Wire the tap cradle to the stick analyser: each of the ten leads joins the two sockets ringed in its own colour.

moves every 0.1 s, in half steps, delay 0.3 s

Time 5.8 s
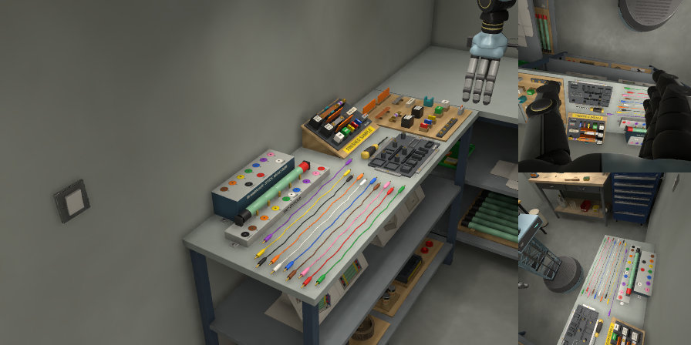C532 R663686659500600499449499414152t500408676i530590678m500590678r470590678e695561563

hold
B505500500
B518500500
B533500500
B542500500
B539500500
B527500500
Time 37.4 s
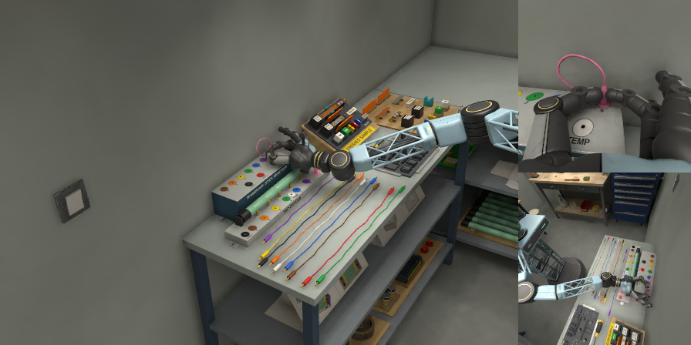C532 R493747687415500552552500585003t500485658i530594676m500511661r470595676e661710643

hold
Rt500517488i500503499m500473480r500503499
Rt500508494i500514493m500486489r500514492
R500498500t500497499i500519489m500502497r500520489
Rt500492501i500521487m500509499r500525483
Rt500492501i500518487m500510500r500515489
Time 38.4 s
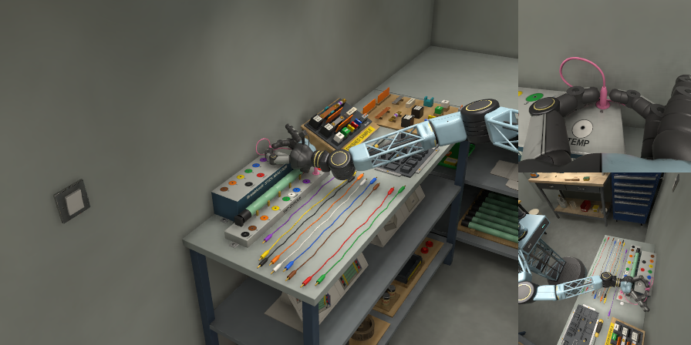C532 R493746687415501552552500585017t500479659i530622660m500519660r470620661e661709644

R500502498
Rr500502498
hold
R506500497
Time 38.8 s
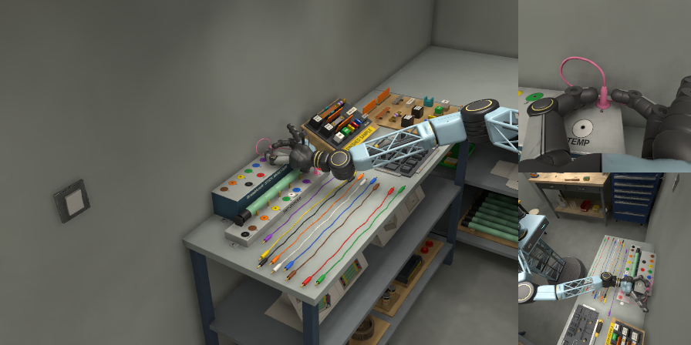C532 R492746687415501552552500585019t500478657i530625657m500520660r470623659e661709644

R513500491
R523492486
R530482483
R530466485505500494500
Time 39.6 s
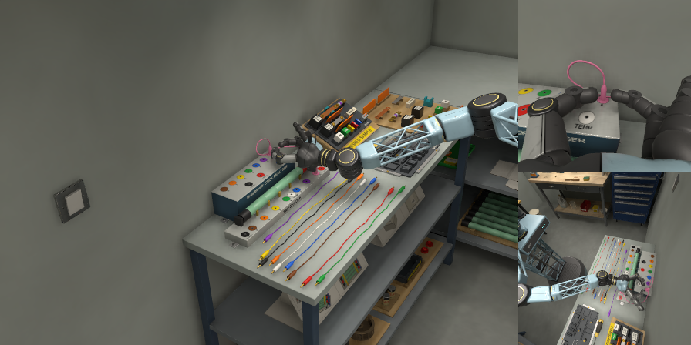C532 R499742683415502552552497585019t500478657i530625657m500520660r470623659e667705645

R544468504530494461500e531404509
R544476506526494462500
R545482508524492462500e514378497
R549494509524492462500
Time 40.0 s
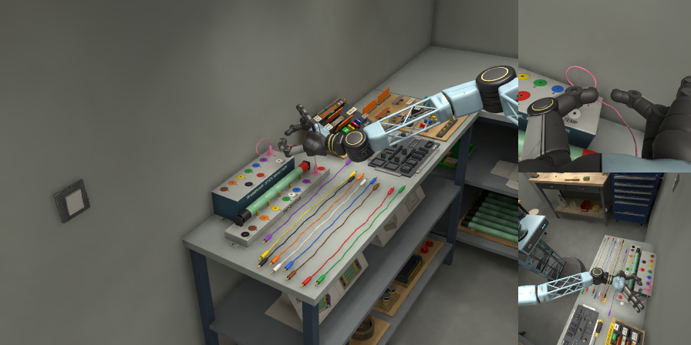C532 R506733683415512552546467582019t500478657i530625657m500520660r470623659e672685649

R553498513522490460500
R555500515522488458500
R553506515520486456500
R553512517520484452500
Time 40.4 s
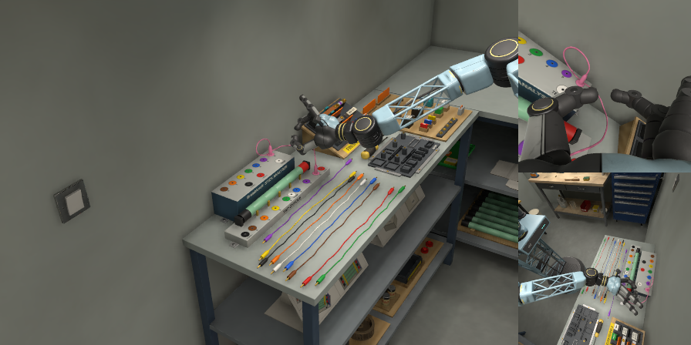C532 R515730684417524551530443576019t500478657i530625657m500520660r470623659e676663649

R555514517519482449500
R555518515515480449500
R556522519513480447500
R554526521509478447500
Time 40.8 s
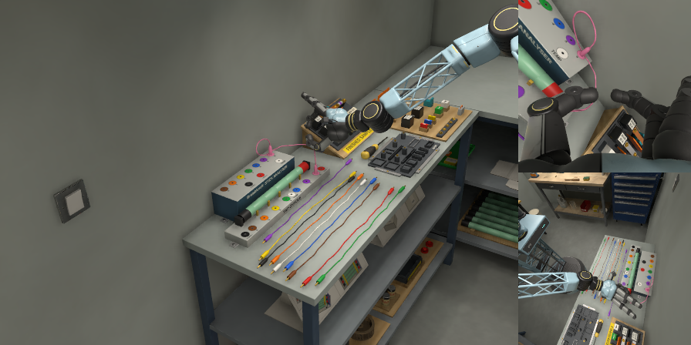C532 R527733687422542547501426568019t500478657i530625657m500520660r470623659e673637643

R551526519507474446500
R551528519503474446500
R550530521499474446500
R547532518495472447500
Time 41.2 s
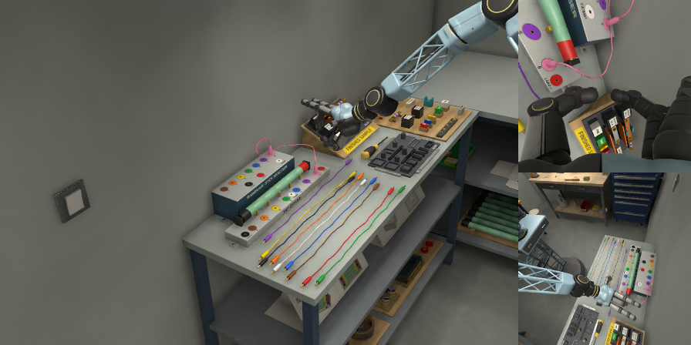C532 R538738690434563540465427558019t500478657i530625657m500520660r470623659e662615631

R544536520491472447500
R544540520487472447500
R539544518485474448500
R537548517481474448500
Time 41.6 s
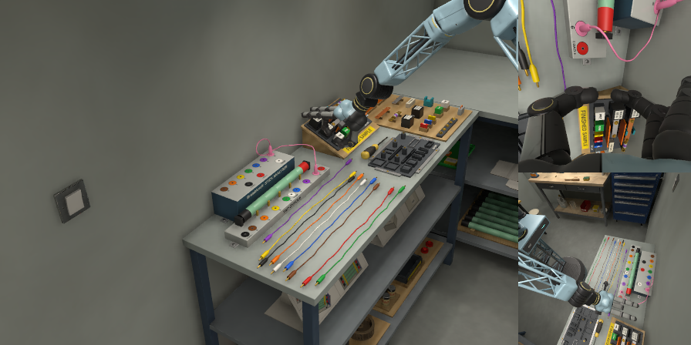C532 R549745694453584527431446547019t500478657i530625657m500520660r470623659e646607620

R535550517478476450500
R529548515480480458500
R521544510485486468500
R514536505492492481500
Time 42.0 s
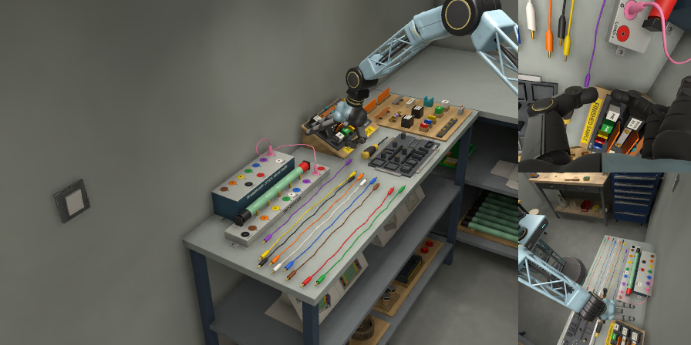C532 R558753698482598510409479536019t500478657i530625657m500520660r470623659e632614619

R506532503
R504520500
hold
hold
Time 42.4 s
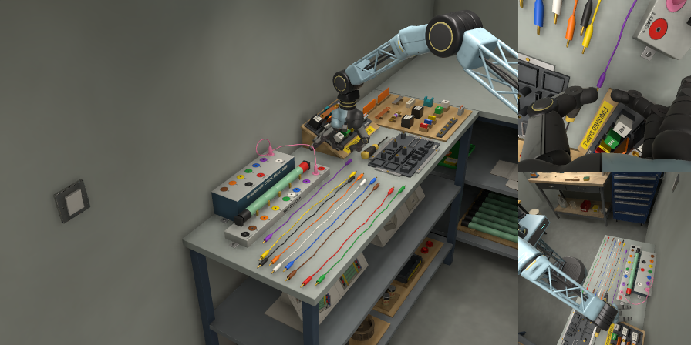C532 R562761699500600500404500528019t500478657i530625657m500520660r470623659e623629622

hold
hold
R500514498
R500530498
R500544498
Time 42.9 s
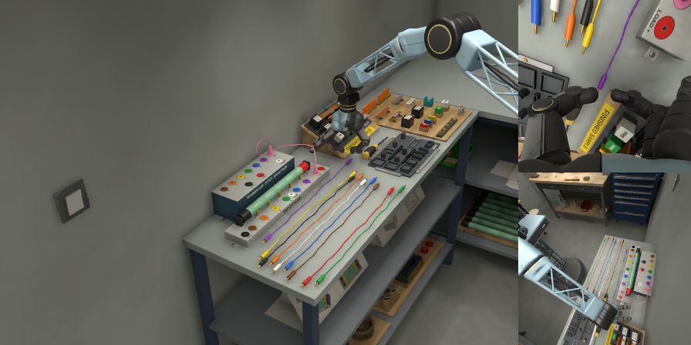C532 R563763699500600500404500528019t500478657i530625657m500520660r470623659e623631623

R500546498500502500500
R500538498
R500528498
R500518500
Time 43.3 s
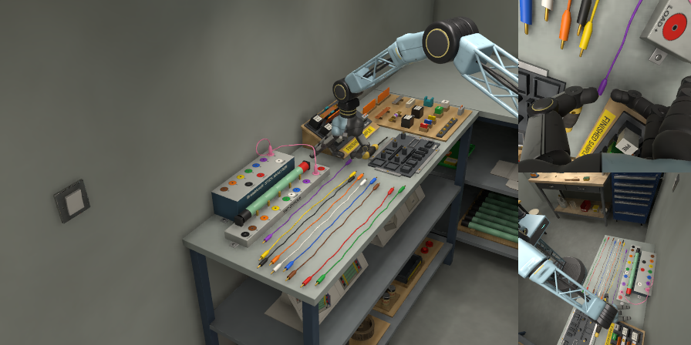C532 R563770699500600500404500528019t500478657i530625657m500520660r470623659e622634624

R500510500
hold
hold
hold
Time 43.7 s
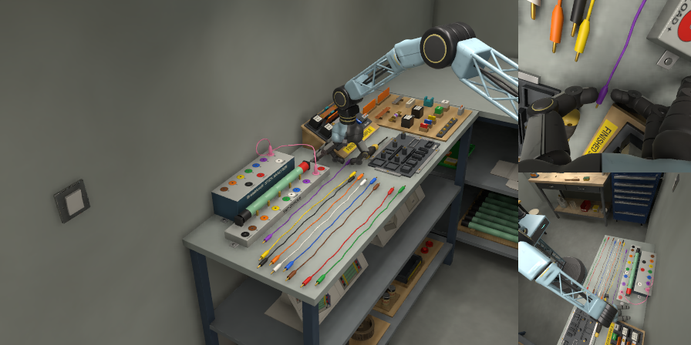C532 R563775699500600500404500529019t500478657i530625657m500520660r470623659e621638625

R500502500
hold
R500502500
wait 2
R500500500t500503500m500497500r500502498
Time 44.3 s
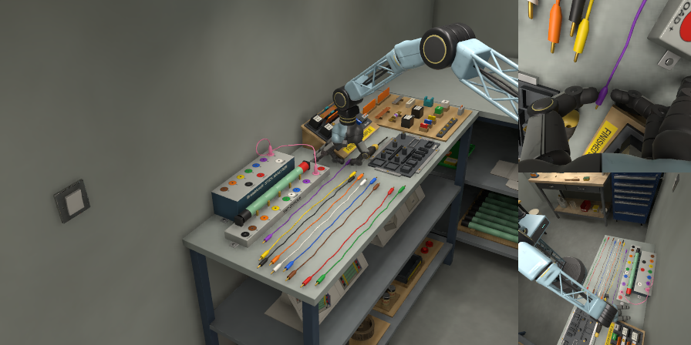C532 R563776699500600500404500529019t500478657i530625657m500520660r470623659e621639625

R500498500t500505500m500495500
hold
Rt500504500m500495500
Rt500503500m500495500
Rt500499500m500499500
Rt500505496i500497503m500490494r500500499
Rt500512492i500493506m500480487r500497502
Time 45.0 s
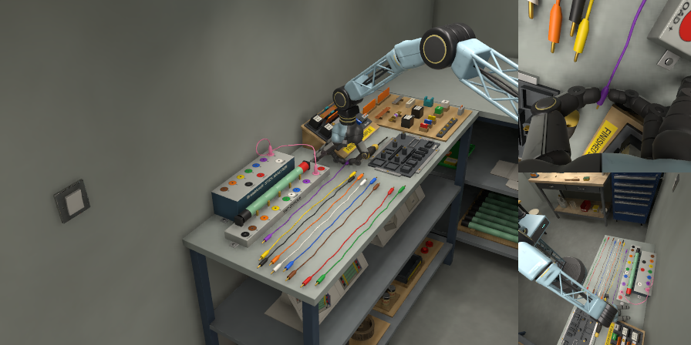C532 R563775699500600500404500529009t500482658i530625657m500515660r470622659e621639625

Rt500516489i500493506m500475482r500494505
R502498500t500515491i500492506m500477484r500494505
R502492500t500517491i500492506m500475484r500493505
R502482500i500492506r500493505
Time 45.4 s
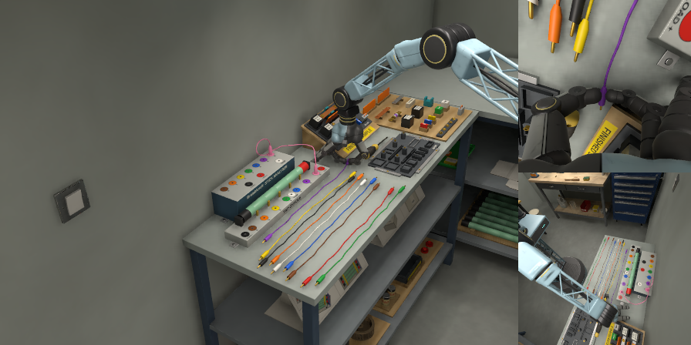C532 R563775699500600500404500529004t500484656i530622659m500511658r470619662e621639625

R500466498i500492505m500475483r500494504
R500454500i500492505m500474482r500494504
R500464500i500492505r500495503
R500486500i500492505r500495503
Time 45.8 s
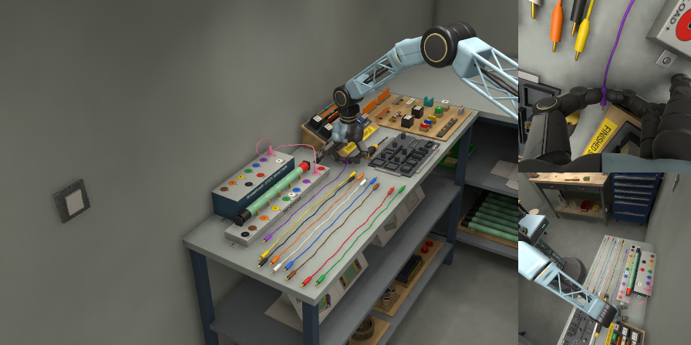C532 R563774699500600500404499529003t500485657i530613667m500511659r470612668e621637624

hold
Rr500497502
hold
hold
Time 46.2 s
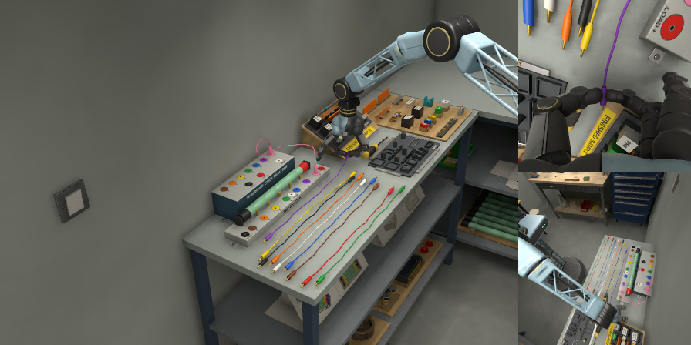C532 R563767699500600500404500529003t500485657i530603673m500511659r470605672e622633623

hold
Rr500501499
hold
R500498500r500500499
R498486496506498505500r500498501
R497470494513498509500r500496502
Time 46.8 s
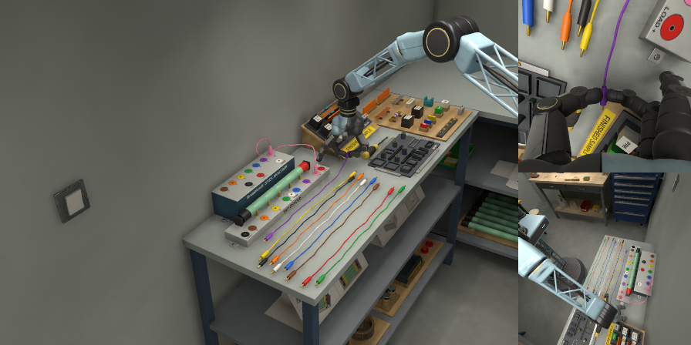C532 R563767699500600500404500529003t500485657i530600674m500511659r470602673e622633623

R493456487522502520500r500495502
R490452483529506533500
R488454479526512545500r500497501
R486454477518518550500r500497501
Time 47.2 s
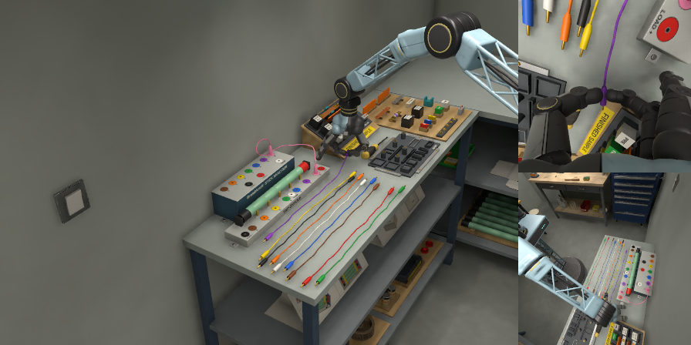C532 R562765699497600504404496528003t500485657i530600675m500511659r470601674e623628621

R482458476507524551500
R478460476499528550500
R474462474493530550500
R474464474489532549500
